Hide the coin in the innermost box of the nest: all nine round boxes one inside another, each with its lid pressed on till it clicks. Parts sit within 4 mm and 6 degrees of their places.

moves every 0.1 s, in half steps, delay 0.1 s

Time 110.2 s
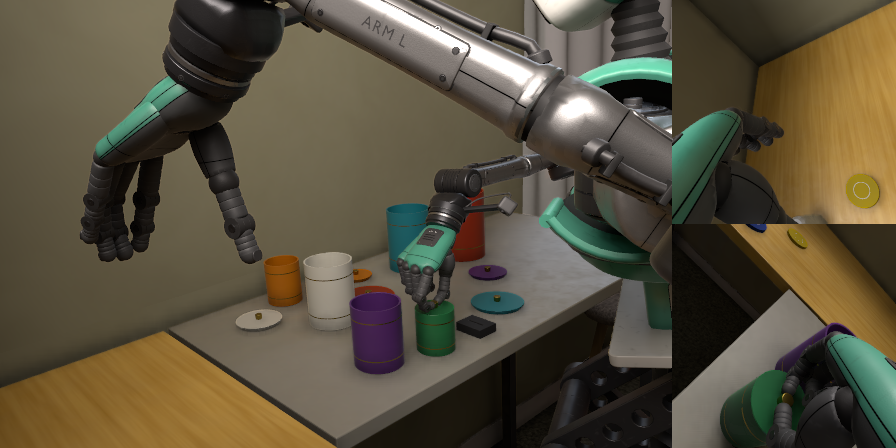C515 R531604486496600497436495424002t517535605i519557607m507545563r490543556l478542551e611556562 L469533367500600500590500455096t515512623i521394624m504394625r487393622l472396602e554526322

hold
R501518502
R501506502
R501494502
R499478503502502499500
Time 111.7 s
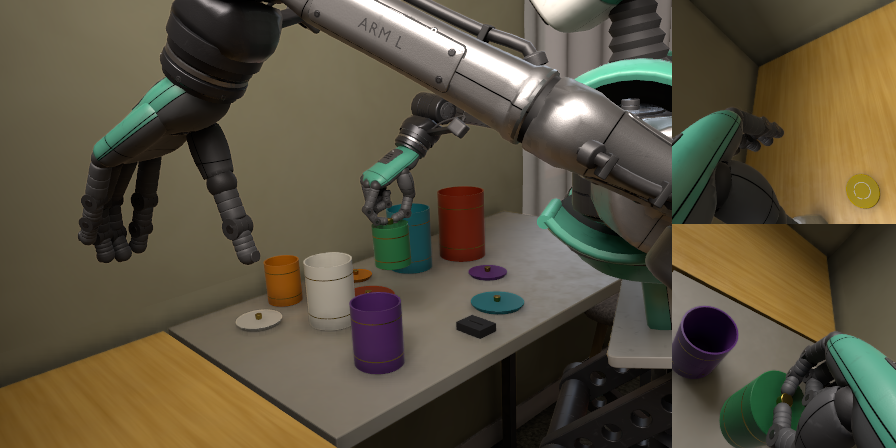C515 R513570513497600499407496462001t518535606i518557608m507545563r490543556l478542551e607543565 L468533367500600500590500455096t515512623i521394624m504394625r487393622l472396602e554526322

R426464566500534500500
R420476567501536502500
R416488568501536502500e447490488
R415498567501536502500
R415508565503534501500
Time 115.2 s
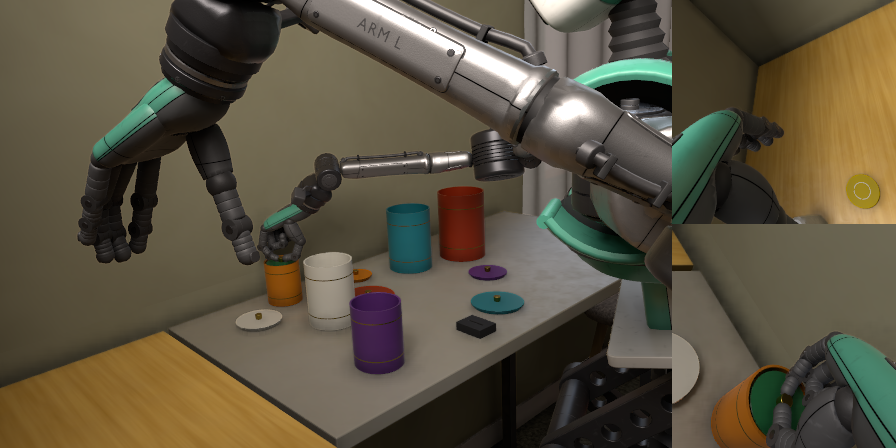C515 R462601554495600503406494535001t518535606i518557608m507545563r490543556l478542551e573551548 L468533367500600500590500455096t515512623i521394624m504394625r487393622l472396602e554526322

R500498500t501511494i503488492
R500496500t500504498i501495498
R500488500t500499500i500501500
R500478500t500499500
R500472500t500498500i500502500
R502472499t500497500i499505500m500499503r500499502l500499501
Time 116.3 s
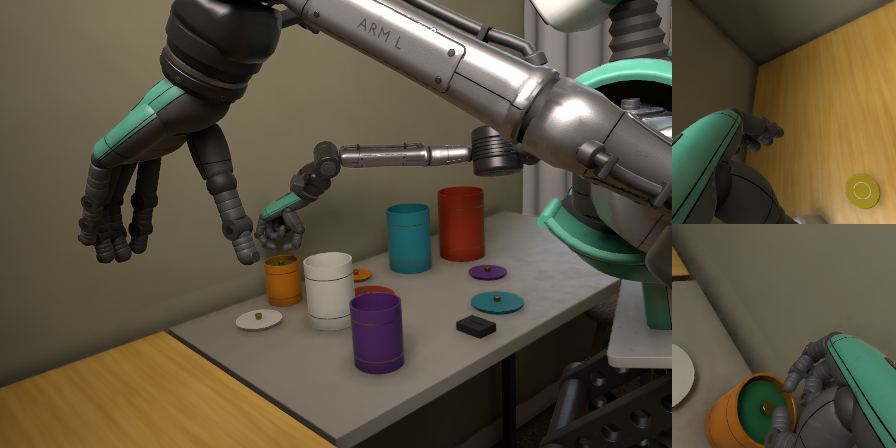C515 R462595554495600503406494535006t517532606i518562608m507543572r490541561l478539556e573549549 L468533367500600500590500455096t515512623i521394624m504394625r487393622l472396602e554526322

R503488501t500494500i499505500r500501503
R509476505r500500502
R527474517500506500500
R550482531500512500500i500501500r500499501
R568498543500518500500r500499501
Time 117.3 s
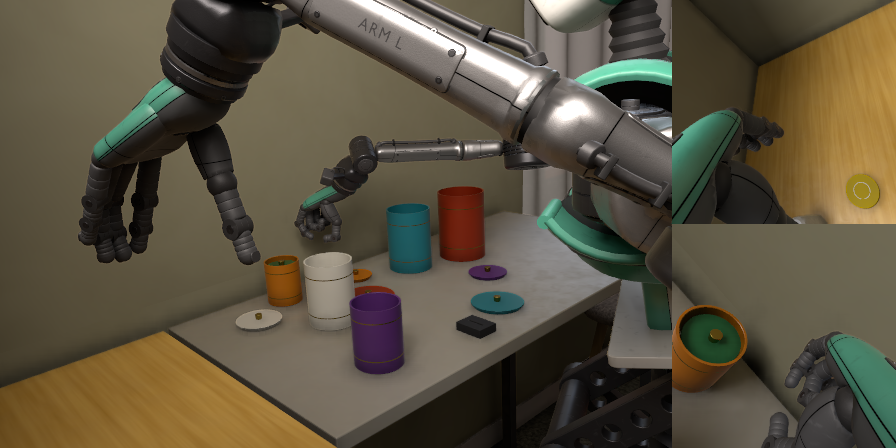C515 R485598569496600503419495559014t517526606i517567608m507543574r490540566l479539559e595551560 L468533367500600500590500455096t515512623i521394624m504394625r487393622l472396602e554527322

R562560543499532498500
R555556537499528498500
R540546527499520498500
R522532517499512498500
R509516507
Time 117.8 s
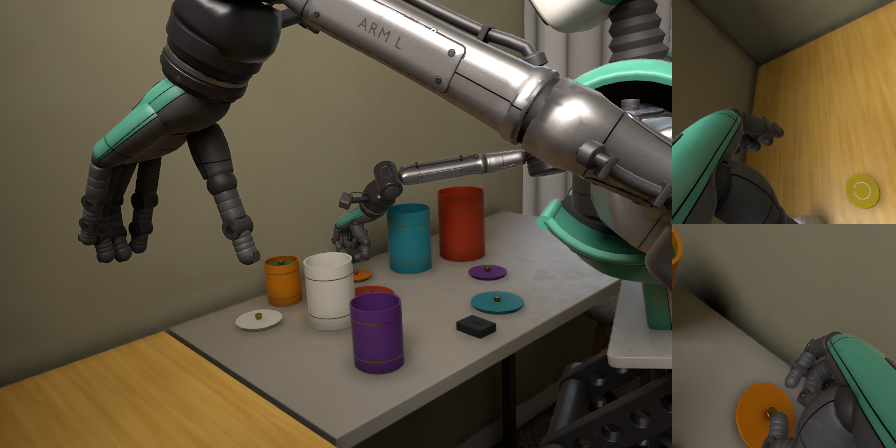C515 R499612579497600503435496576014t517526606i517567608m507543574r490540566l479539559e603554561 L468533367500600500590500455096t515512623i521394624m504394625r487393622l472396602e554527322

hold
hold
hold
R499516503t500505500i501495500
R500532504e497504497
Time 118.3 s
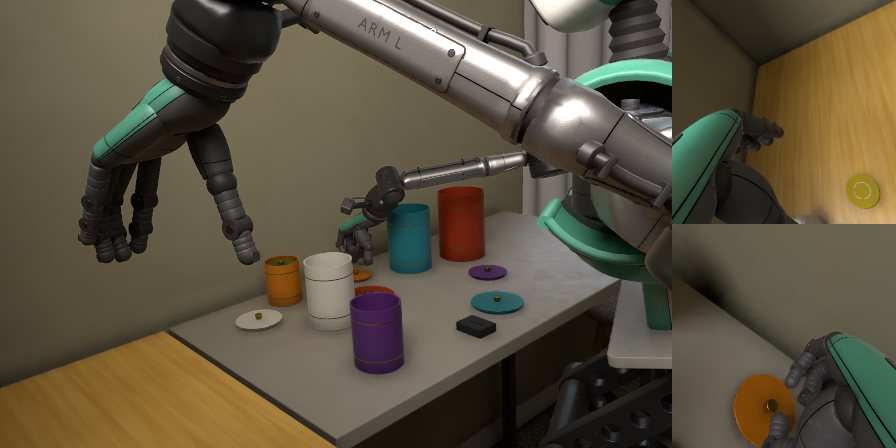C515 R500614579498600503436496577013t517527606i518566608m507543574r490540566l479539559e602555561 L468533367500600500590500455096t515512623i521394624m504394625r487393622l472396602e554526322

R500534504i500495500
R499524503501500502500t500502500i500495500
R500516500i500495500
R499508498t500502500i501495500
Rt500503500i501495500
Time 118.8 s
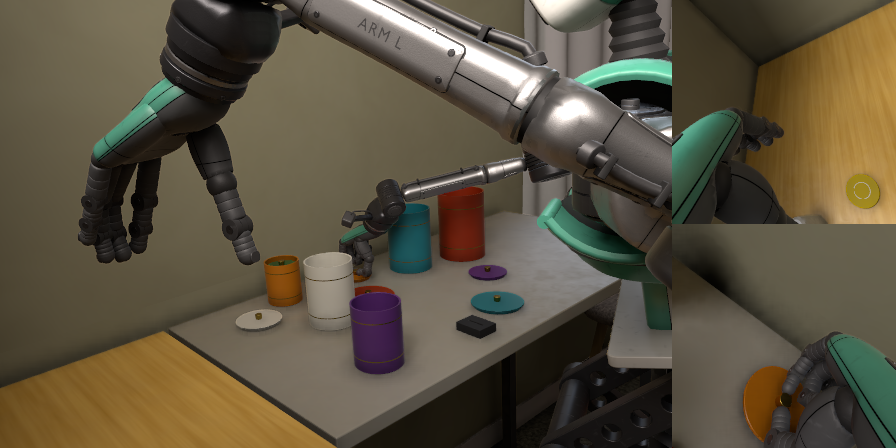C515 R500620580497600503436496577004t517532606i518558608m507543574r490540566l479539559e602556560 L468533367500600500590500455096t515512623i521394624m504394625r487393622l472396602e554526322

R502504499t500501500i500499499
Rt500502499i500497498
Rt501505498i501495497m500500497r500500497l500501498
R503502501t501506497i501492496l501500497
R500496500m500500497r500500497l501500497
R497484499t501507497i502492496m500500497r500500497l501500498
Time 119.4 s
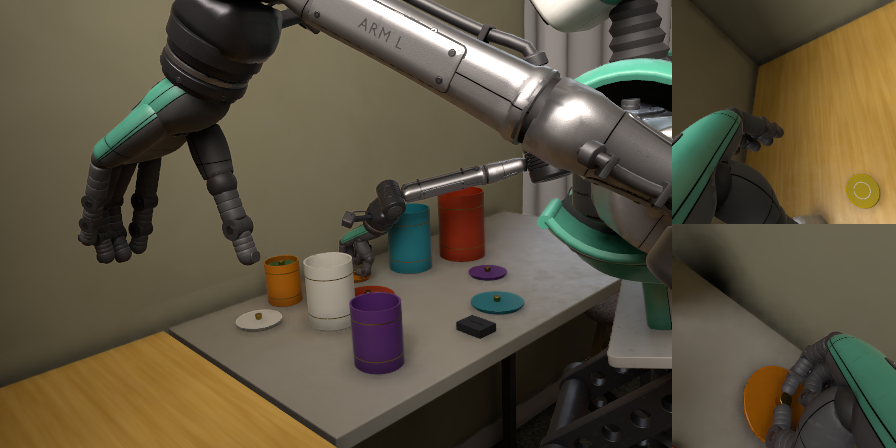C515 R500620580498600503436496577001t518534606i518557608m507543571r490540563l479539556e602556560 L468533367500600500590500455096t515512623i521394624m504394625r487393622l472396602e554526322

R491468493m500500497r500500497l500500498
R476448484500498500500m500500497r500500497l500500498
R460430472
R448422464500498500500m500500497r500501497l500501498
R441424458500496500500
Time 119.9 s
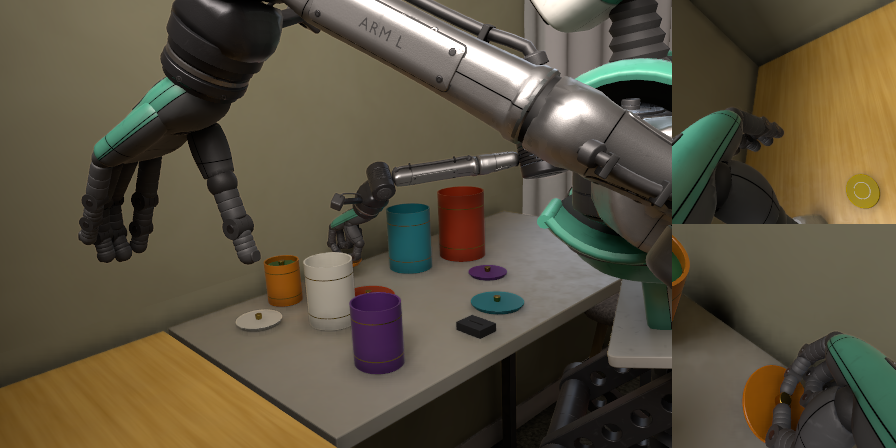C515 R492606575497600503435496576001t518534606i520557608m507543566r490540559l479539553e595554559 L468533367500600500590500455096t515512623i521394624m504394625r487393622l472396602e554526322

R435426456500490500500e442476486
R433432450500484500500m500501498r499501499l500501499e440474482
R429444446500476500500e440478476
R425456443500470500500
R424476445500470500500m500501499r500501499l500501499
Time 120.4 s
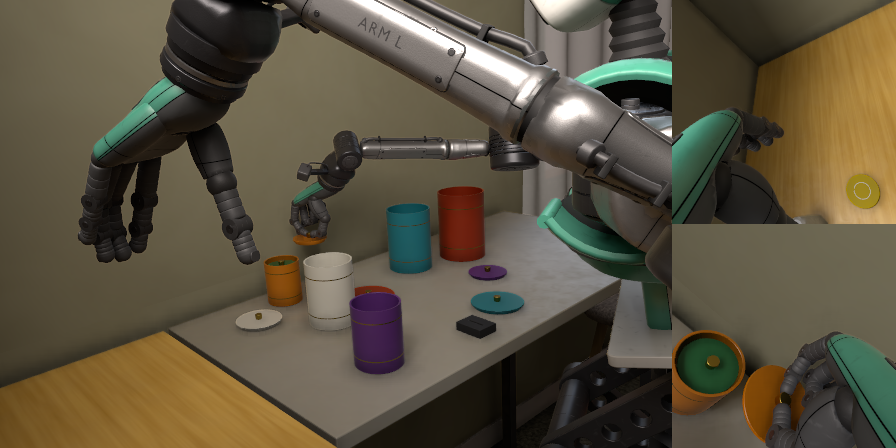C515 R473590561497600503423496564001t518534606i520557608m507544563r490542557l478541552e579548553 L468533367500600500590500455096t515512623i521394624m504394625r487393622l472396602e554526322

R430498454500474500500
R450516469501480502500
R471524484501488502500
R491518495501494502500
hold
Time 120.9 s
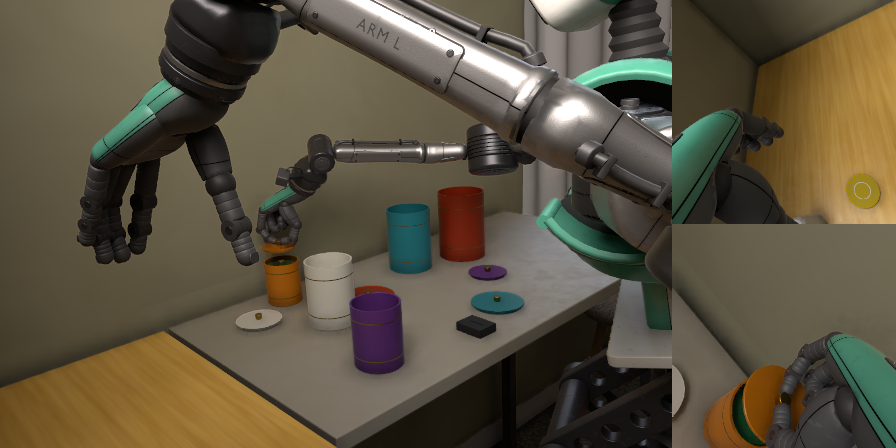C515 R462593553497600502414496550002t518534606i520557608m507545563r490542556l478542551e570548547 L468533367500600500590499455096t515512623i521394624m504394625r487393622l472396602e554526322

hold
R500500500
R500502500t501508496i501490495r500501500
R501514502t502514492i502485491m500500501
R502524504499500498500t502517491i502483489
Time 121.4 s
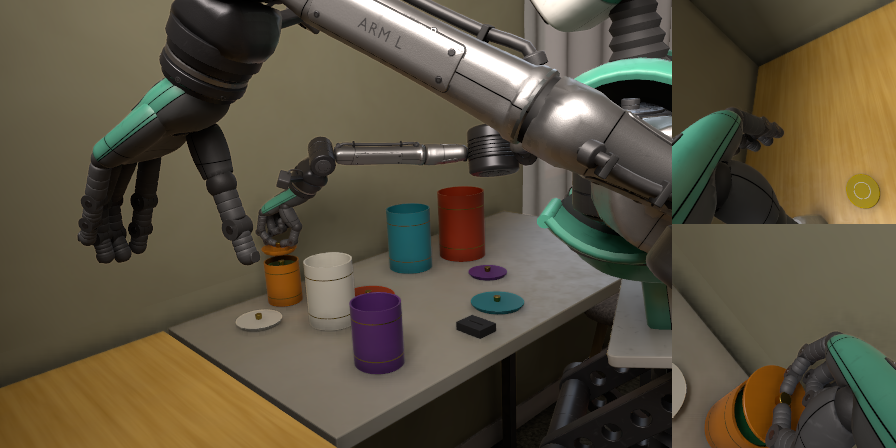C515 R462594554497600503414496550002t518534606i519557608m507545563r490543556l478542551e570549547 L468533367500600500590500455096t515512623i521394624m504394625r487393622l472396602e554526322

R501526502i503482489
R500520500m500500499
R500518500t502518490
R500518500
R502522499
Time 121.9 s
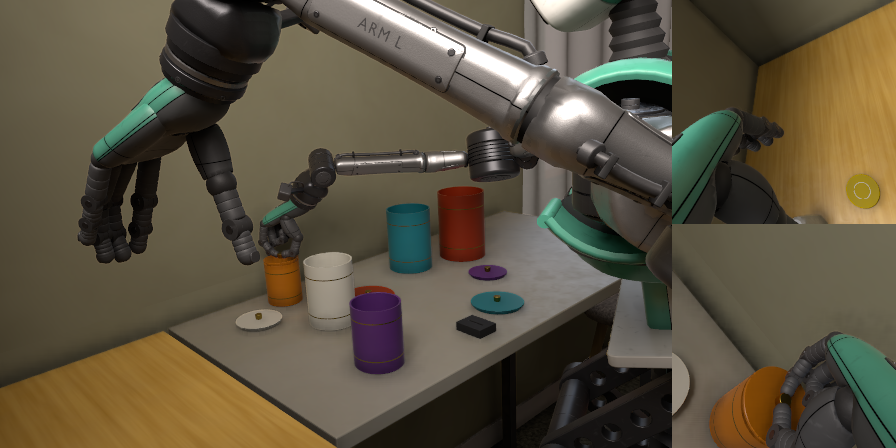C515 R462599554497600502414497550001t518534606i518556608m507545563r490543556l478542551e570551546 L468533367500600500590500455096t515512623i521394624m504394625r487393622l472396602e554526322

R503528501
R503528501
hold
hold
hold
R501516502
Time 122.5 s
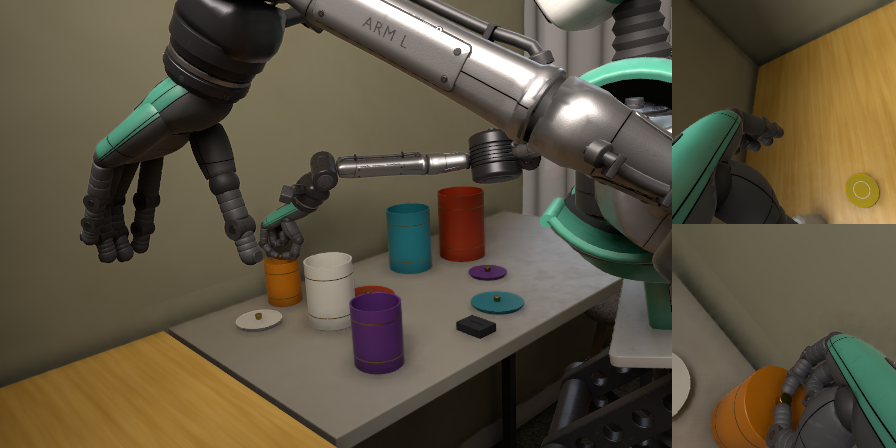C515 R462600554496600502414495550001t518534605i519557608m507545562r490543556l478542551e571552546 L469533367500600500590500455096t515512623i521394624m504394625r487393622l472396602e554526322

R501504502
R500490500
R502474499e499482507
R504446494500498500500
R505424487500492500500
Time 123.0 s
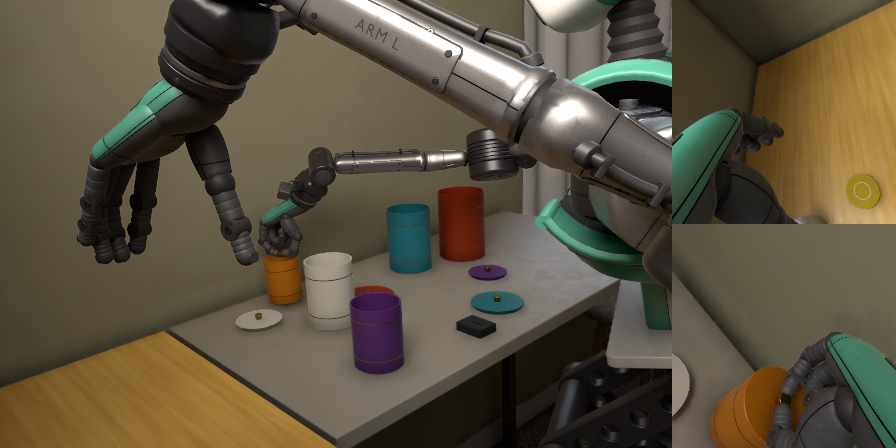C515 R462595554498600502413497550001t518534606i518556609m507545562r490543556l478542551e571549547 L468533367500600500590499455096t515512623i521394624m504394625r487393622l472396602e554526322

R508406473500486500500
R513402464500480500500
R515402454500476500500
R521408447500472500500
R531418439500472500500e513472516
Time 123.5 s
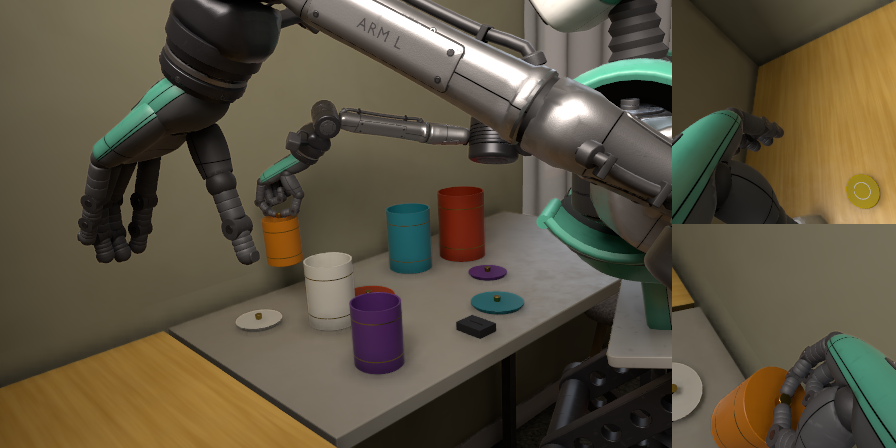C515 R465571543497600502406496533001t517534606i518556609m507545562r490543556l478542551e572542550 L468533367500600500590499455096t515512623i521394624m504394625r487393622l472396602e554526322

R540434431499472498500e518478516
R549456422499470498500e522490517
R556472417497470499500
R562490415497470499500
R560500411499468498500
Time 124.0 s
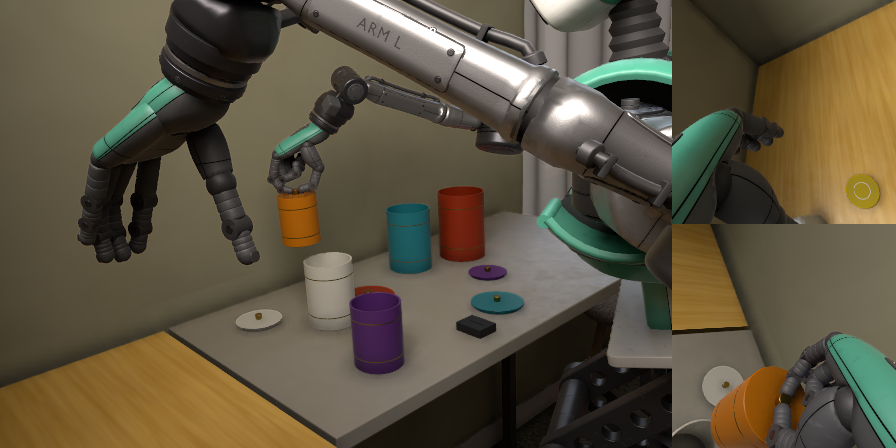C515 R478560523496600501400496507001t517534606i518556609m507545562r490543556l478542551e578540555 L468533367500600500590500455096t515512623i521394624m504394625r487393622l472396602e554526322

R557508410499466498500
R557510410499466498500
R557512408500466500500e511510504
R557514408498466501500e505508502
R557516408497466499500e501512497
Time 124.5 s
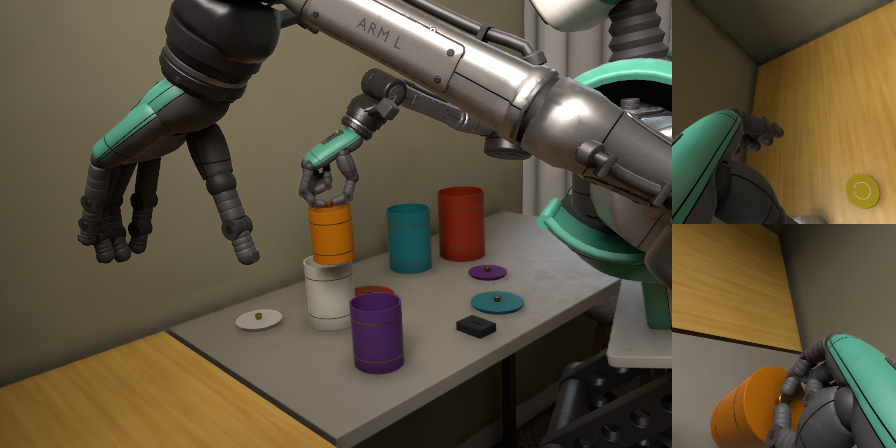C515 R494563499496600500403496476001t517534606i518556609m507545562r490543556l478542551e582543556 L468533367500600500590499455096t515512623i521394624m504394625r487393622l472396602e554526322

R554516412499468498500e495514493
R549514420499470498500e492512492
R543516432499474498500e491512493
R530514452499482498500
R520510470499488498500
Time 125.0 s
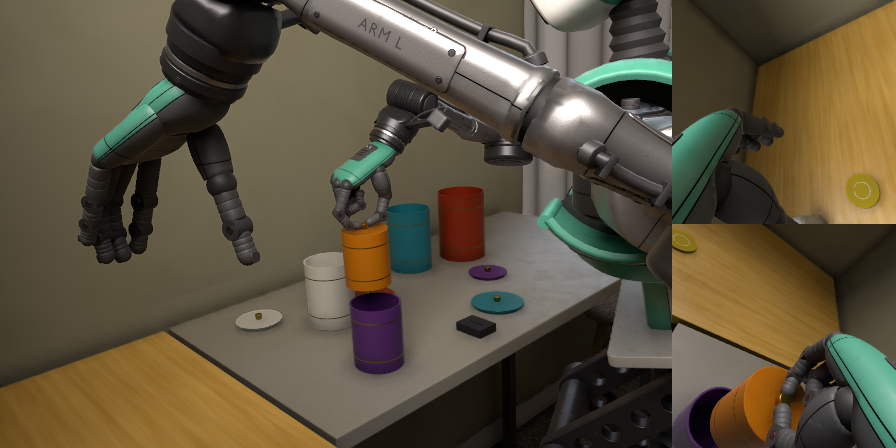C515 R505567479497600499412497453001t517534606i518556609m507545562r490543556l478542551e580546554 L468533367500600500590499455096t515512623i521394624m504394625r487393622l472396602e554526322

R509504485
hold
R500498500498500501500
hold
hold
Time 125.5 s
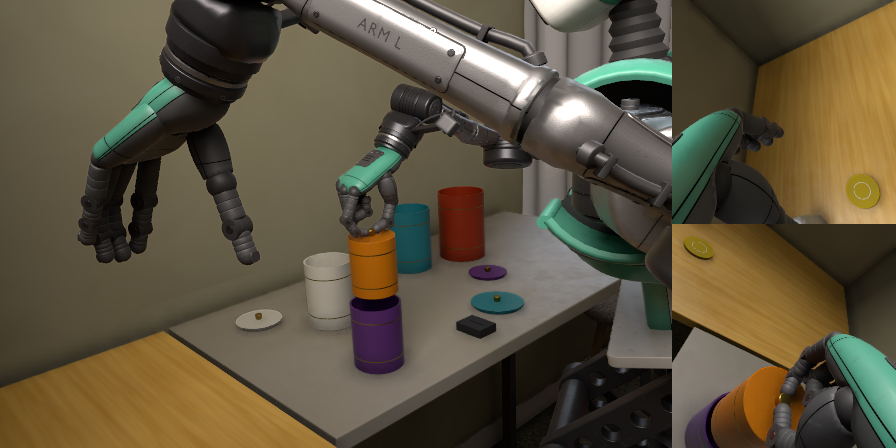C515 R507568478497600498413496450001t517534606i518556609m507545562r490543556l478542551e580547554 L468533367500600500590500455096t515512623i521394624m504394625r487393622l472396602e554526322

Ri504482487
hold
hold
hold
R501502502501500502500
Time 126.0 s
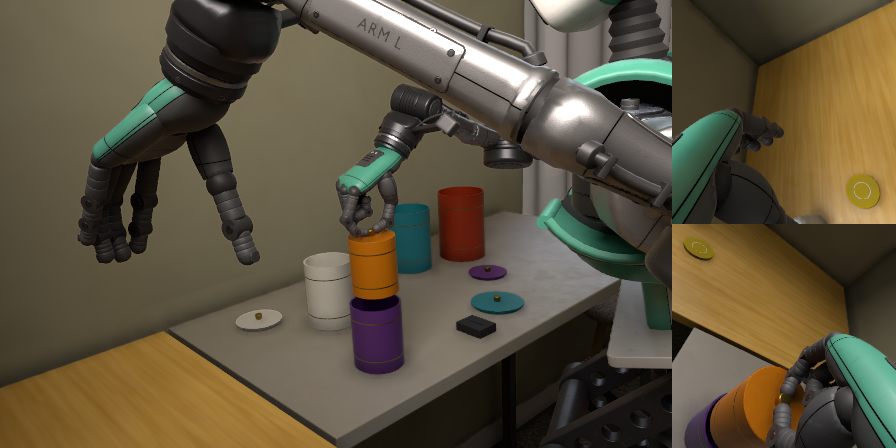C515 R506568478497600498413496450001t517534606i519556609m507545562r490543556l478542551e580547554 L468533367500600500590500455096t515512623i521394624m504394625r487393622l472396602e554526322

R499506503500500504500
R501510502
R501514502
R500516500
R500520500
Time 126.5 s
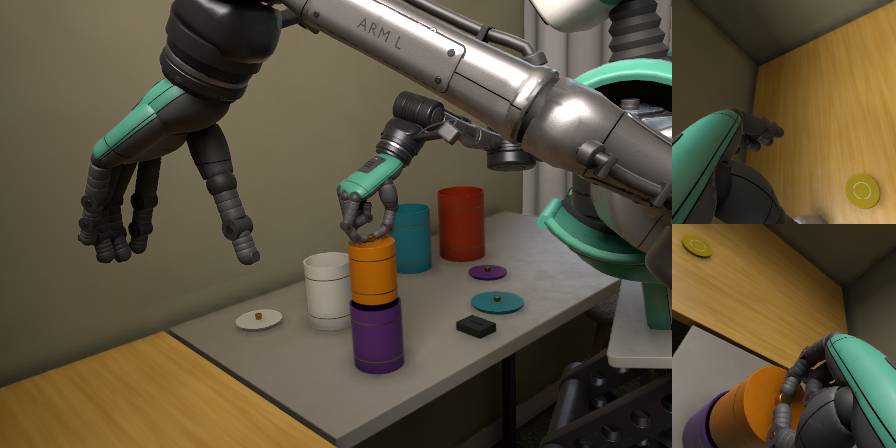C515 R506571478495600498413494450001t517534606i519556609m507545562r490543556l478542551e581549555 L468533367500600500590500455096t515512623i521394624m504394625r487393622l472396602e554526322

R500526500
R503536501
R502544499
R500548500
R501552502
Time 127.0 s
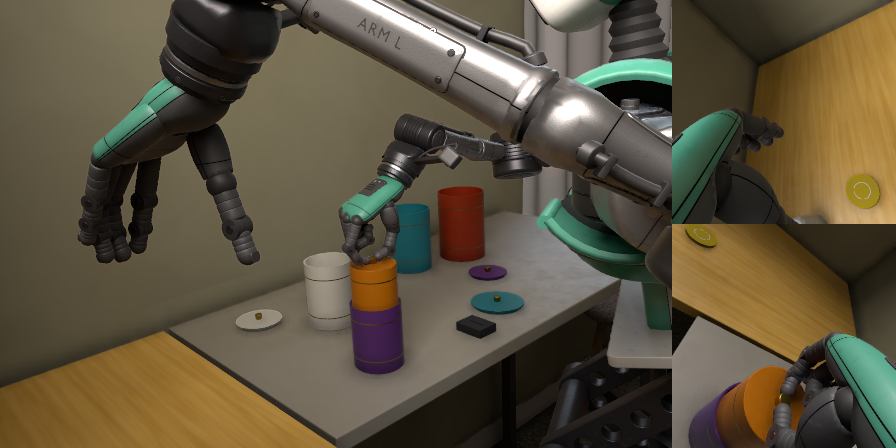C515 R506582478495600498413494450001t517534606i519556609m507545562r490543556l478542551e584554554 L468533367500600500590500455096t515512623i521394624m504394625r487393622l472396602e554526322

R501552502
R501548502
R500542500
R502532499e506508499
R502520499e503502501
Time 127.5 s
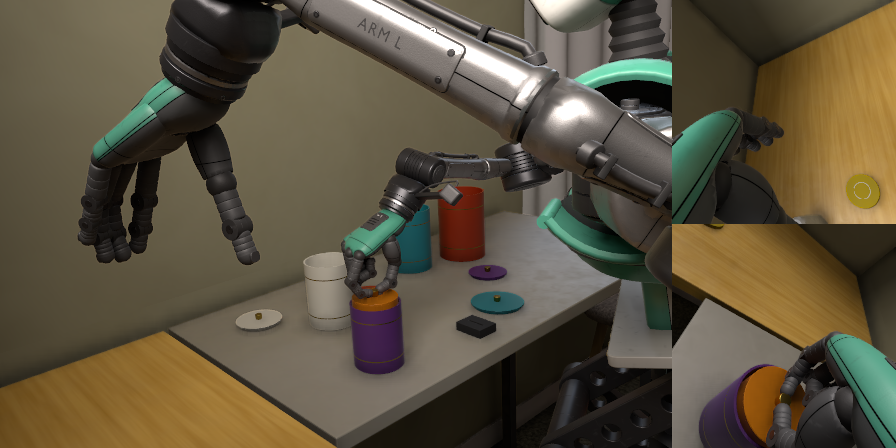C515 R506595478495600498413495450001t517534606i519556609m507545562r490543556l478542551e587559554 L468533367500600500590500455096t515512623i521394624m504394625r487393622l472396602e554526322

R500508500
R500502500
hold
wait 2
Rt501509495i502490494
R500496500t501500500i500499500
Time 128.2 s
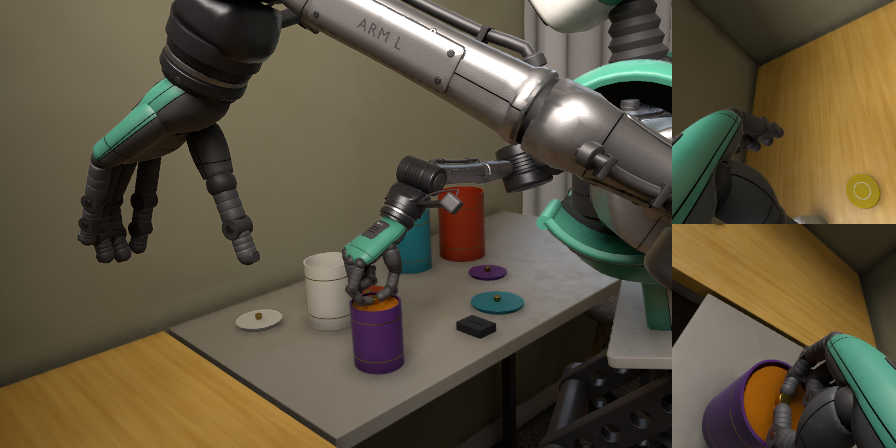C515 R506596478495600498413494450001t517534606i519556609m507545562r490543556l478542551e587559554 L468533367500600500590500455096t515512623i521394624m504394625r487393622l472396602e553527322

R500488500t500499500i500501500
R500478500t500498500i500501500
R502474499t499496500i499506499m500499502r500499502l500499501
R502472499t500498500m500499507r500498503l500498504
R502480499i499503499m500498507r500497504l501497504
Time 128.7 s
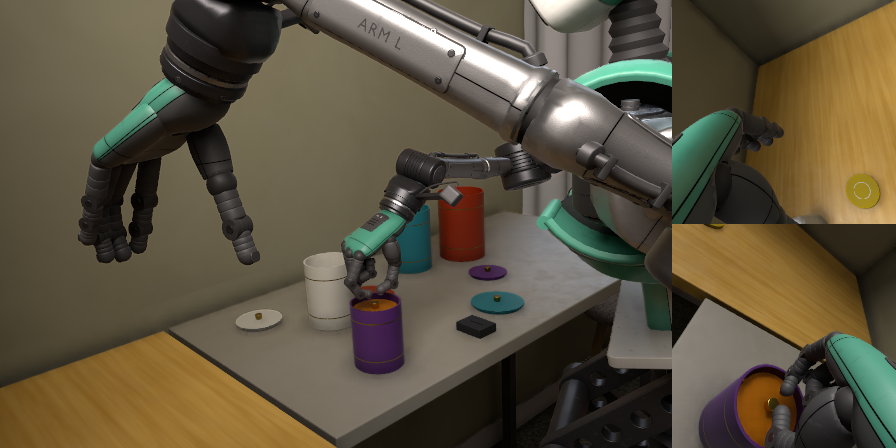C515 R506592478495600498413494450006t517531606i518560608m507544564r490542557l478541552e586557554 L468533367500600500590500455096t515512623i521394624m504394625r487393622l472396602e553527322

Rt500501500m500499507r500499506l501499505
Rm499500505
Rr500500504l500501503
R501498502t500497500i500503500l500500502
R503492507t500494501i500505500m500500501r500500502
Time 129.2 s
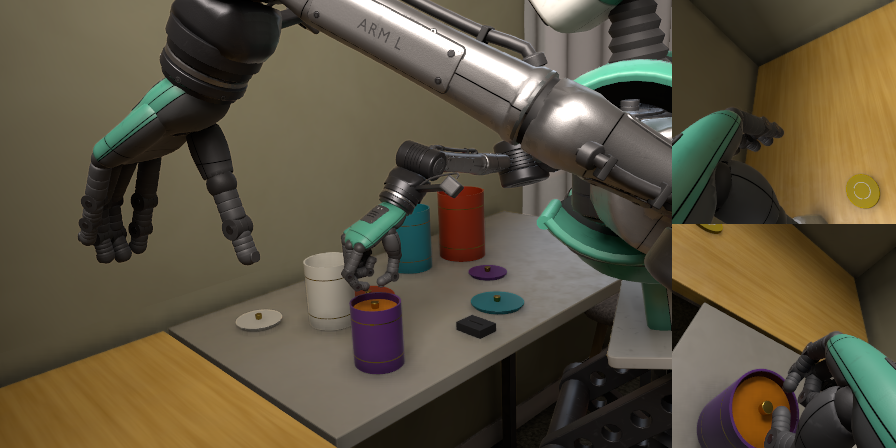C515 R507590478495600498413494450006t517532606i518562608m506543573r490540565l478540558e586557554 L468533367500600500590500455096t515512623i521394624m504394625r487393622l472396602e553527322

R509486516r500500501
R523490538t500497500m500500501
R537498562
R548504582499500498500
R553508588i499501500
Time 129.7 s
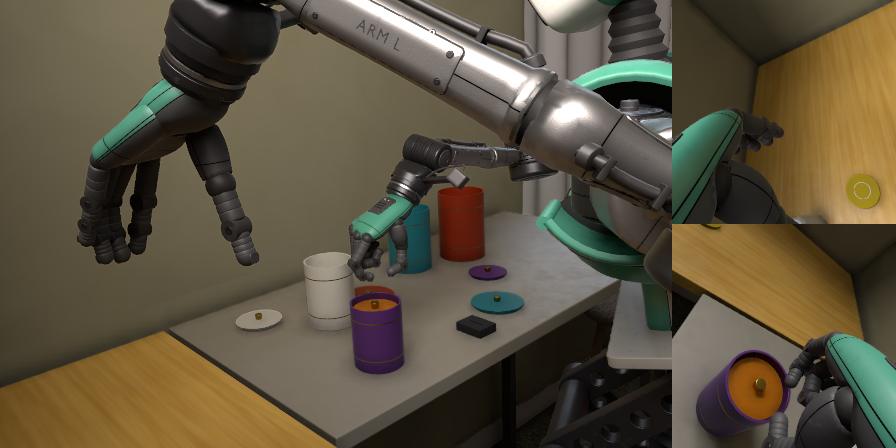C515 R512588488495600498413494450014t518526606i518567608m506543574r490540566l478539559e599553561 L468533367500600500590500455096t515512623i521394624m504394625r487393622l472396602e553527322

R554510590
R552512591
R553512593
R553512593
R554512590
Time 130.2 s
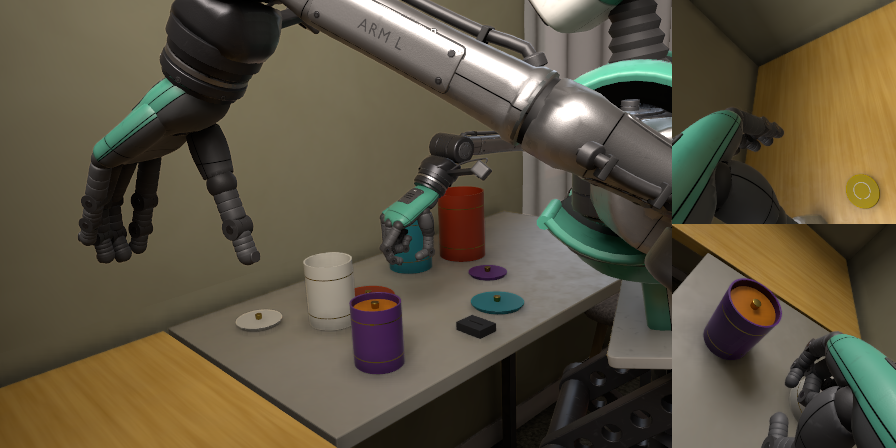C515 R527591513495600498413495450015t518526606i517568608m506543574r490540566l478539559e627543565 L468533367500600500590500455096t515512623i521394624m504394625r487393622l472396602e554527322

R554512590
R556512589
R555514587
R555516577501500497500
R558520569
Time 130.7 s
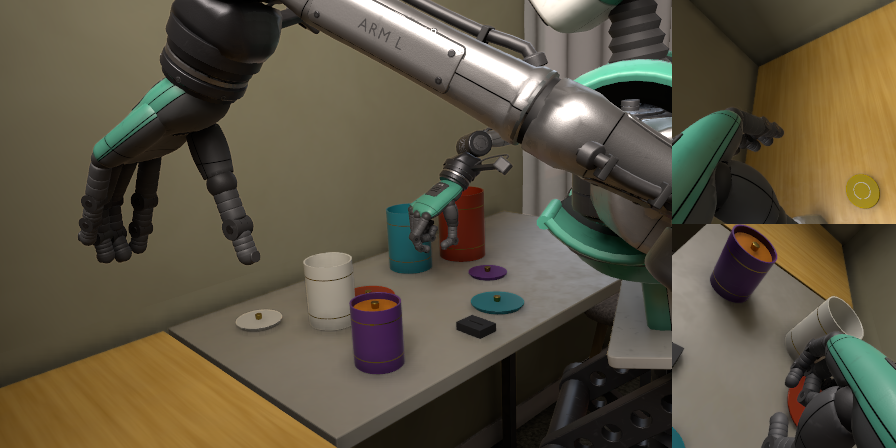C515 R541595537495600498413495451015t518526606i517568608m506543574r490540566l478539559e646529560 L468533367500600500590500455096t515512623i521394624m504394625r487393622l472396602e554527322

R561528567
R565536570e534474479
R566540572e529484481
R566542572
R564542568
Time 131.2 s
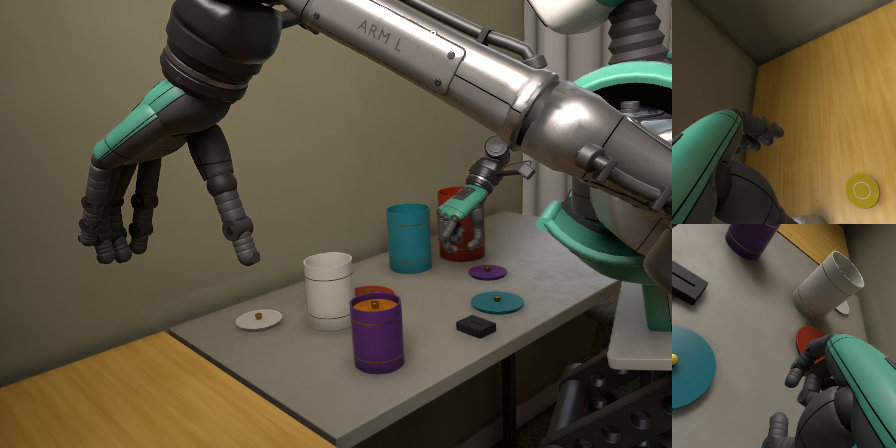C515 R558604555496600498413496451015t518526606i517568608m506543574r490540566l478539559e655523555 L468533367500600500590500455096t515512623i521394624m504394625r487393622l472396602e553527323

R559542562
R543534545
R526526530
R513514514
hold
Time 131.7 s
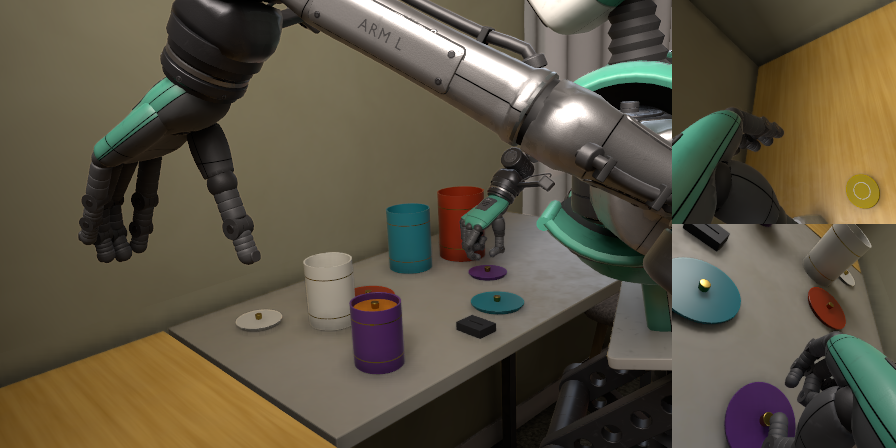C515 R570613568496600498413496450015t518526606i517568608m506543574r490540566l478539559e657523554 L468533367500600500590500455096t515512623i521394624m504394625r487393622l472396602e553527323

hold
hold
R500516504t500505500i501495500
R501534508
R502536506i501495500
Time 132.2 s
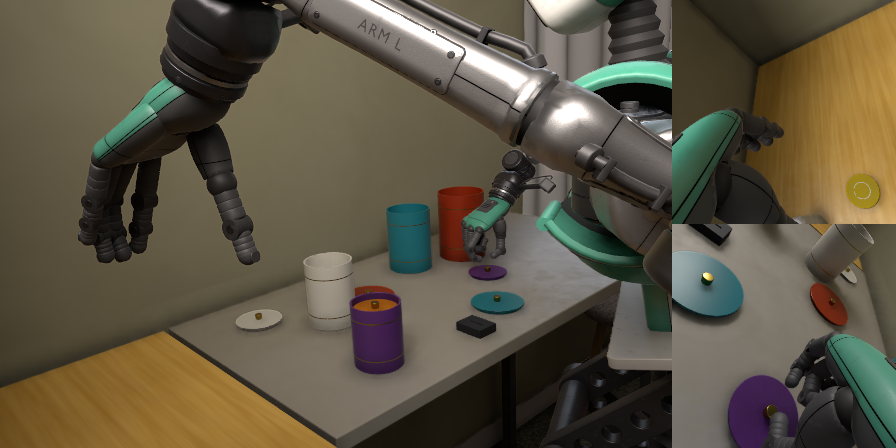C515 R571615568497600498413496450011t517528606i518565608m506543574r490540566l478539559e655524555 L468533367500600500590500455096t515512623i521394624m504394625r487393622l472396602e553527323

R501526502502502499500t500502500i500495500
R500516500i500495500
R501508497500500500500t500502500i500495500
R502506499t500503500i501495500
Rt500501500i500495500
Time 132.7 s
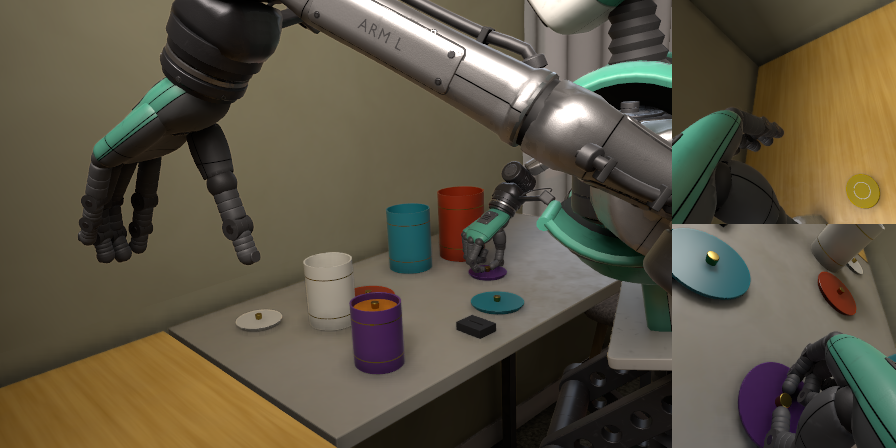C515 R571620569497600499413496451004t517532606i518559608m506543574r490540566l478539559e654525556 L468533367500600500590500455096t515512623i521394624m504394625r487393622l472396602e553527323

Ri500499500
Rt501503498i501497498m500500499r500500499
R502504499t501506497i501494496m500500497r500500497l501500497
R500498500t501507497i501493496
R498486494i501493497m500500497r500500497
R491472489m500500497r500500497l501501498
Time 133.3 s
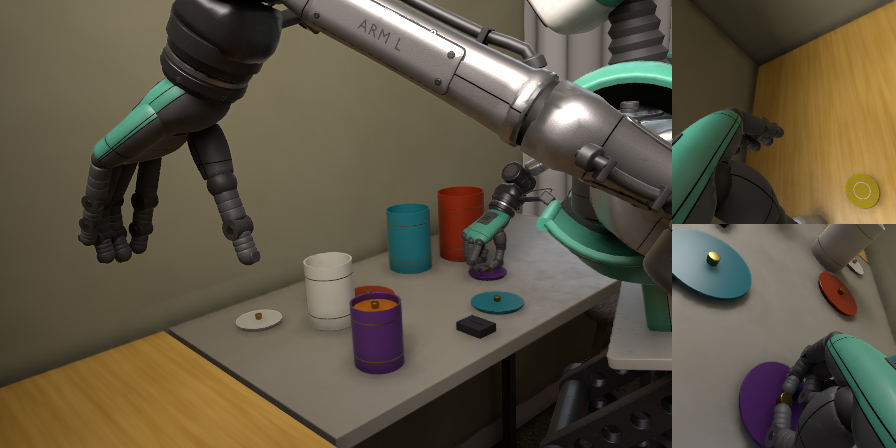C515 R571620569497600498413496451001t518534605i519557607m506543571r490540563l479539556e655525556 L468533367500600500590500455096t515512623i521394624m504394625r487393622l472396602e553527323

R477458471i501492497m500500497l501501498
R460450452m500500497r500500497l500500498
R449446437m500500497l500500498
R443446429m500500497r500501497l500500498
R444446424
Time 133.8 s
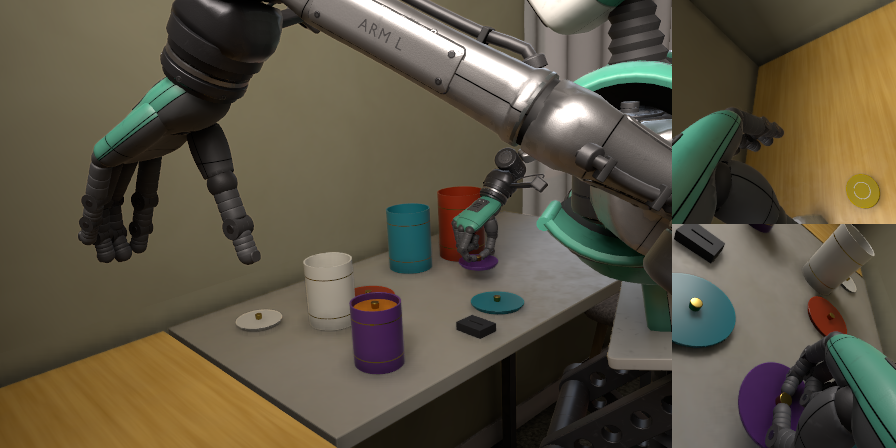C515 R561608557497600498413497451001t518534606i518557608m506543566r490540559l479540553e655523555 L468533367500600500590500455096t515512623i521394624m504394625r487393622l472396602e553527323

R445444423t500506497m500501498l500501498
R449444422m500501498r499501498l500501499
R453448420
R451456416
R446464414i502492495m500501499r500502499l500501500
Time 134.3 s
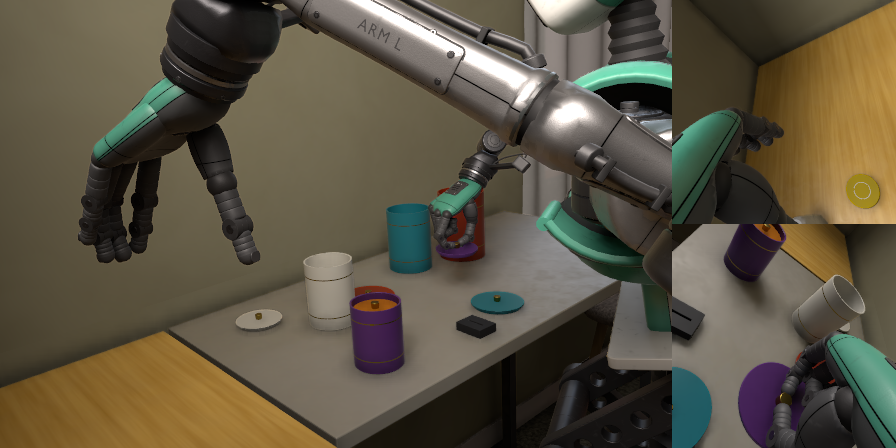C515 R547594537497600499413497451002t518534606i518557608m506544563r490542556l479541551e649527559 L468533367500600500590500455096t515512623i521394624m504394625r487393622l472396602e553527323

R443474411
R441482412e417558525
R439486413
R438488411
R440494410
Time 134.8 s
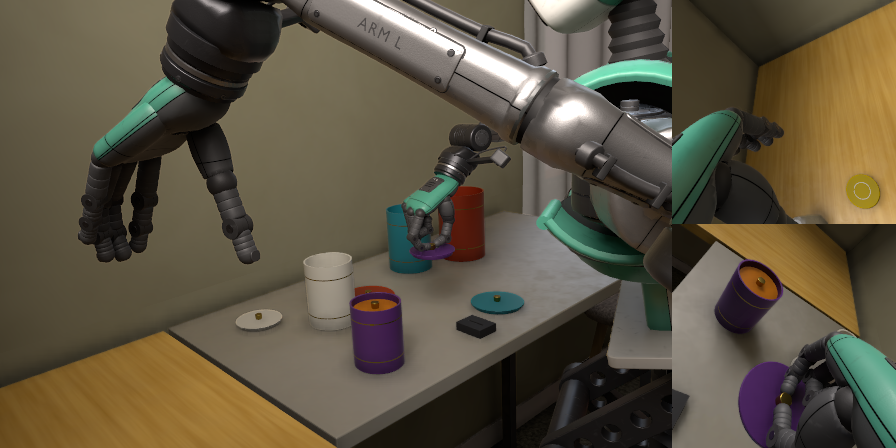C515 R531588513497600498413496451002t517534606i519557608m506545563r490543556l478542551e626543565 L468533367500600500590500455096t515512623i521394624m504394625r487393622l472396602e553527322

R441496412
R439498413
R438498411
R442500414e393526463
R446502421
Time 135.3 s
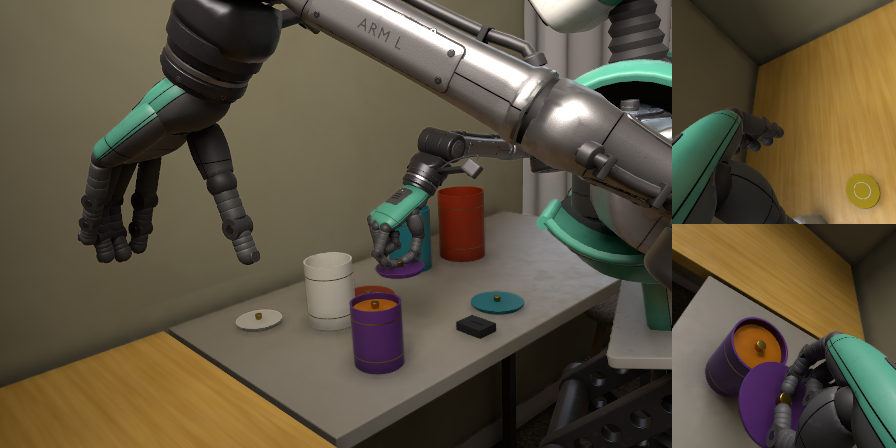C515 R515587489497600498413497451002t517534606i519557608m506545563r490543556l478542551e595555559 L468533367500600500590500455096t515512623i521394624m504394625r487393622l472396602e554527322

R459504439
R472506460
R488504481
hold
hold
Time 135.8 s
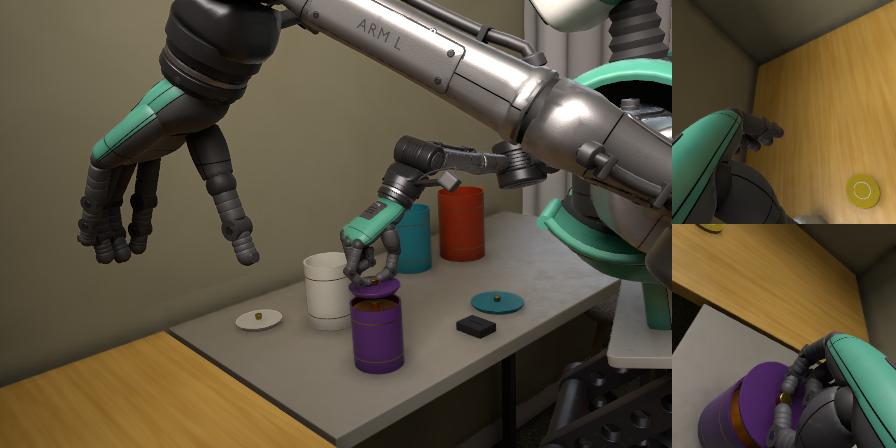C515 R506588478497600498413496451002t517534606i519557608m506545563r490543556l478542551e585557553 L468533367500600500590499455096t515512623i521394624m504394625r487393622l472396602e554526322

hold
R501510502t501508496i501490494
R499522503501498502500t502515492i502485490m500499501r500499501
R499526503t503519489i504481487
R501520502
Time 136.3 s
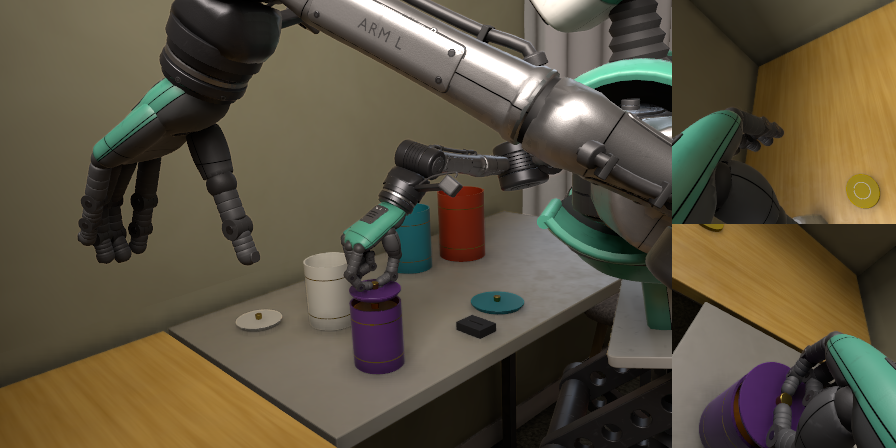C515 R506591478496600499413496450001t517534606i519557608m506545563r490543556l478542551e586559553 L468533367500600500590500455096t515512623i521394624m504394625r487393622l472396602e554526322

R500518500t503520488i504480486m500501500r500501499
R500518500m500501499
R500522500
R501528502
R501528502
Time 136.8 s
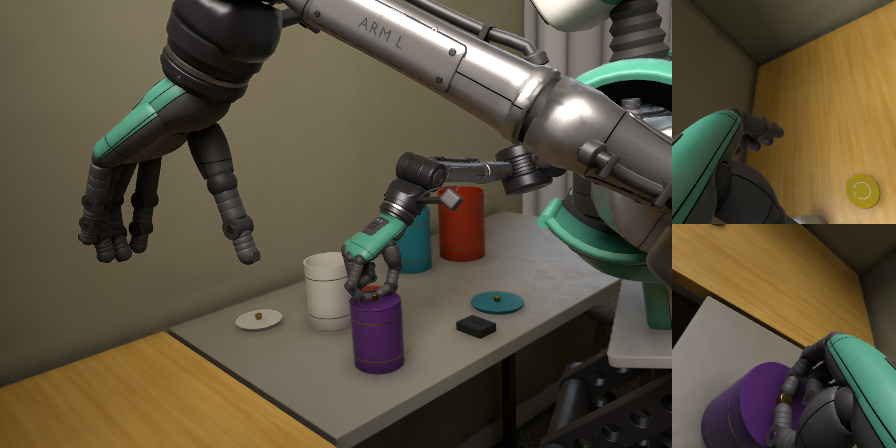C515 R506595478495600498413494450002t517535605i519557607m506545563r490543556l478542551e587560553 L469533367500600500590500455096t515512623i521394624m504394625r487393622l472396602e554526322

hold
hold
hold
R501514502
R501504502
R501492502
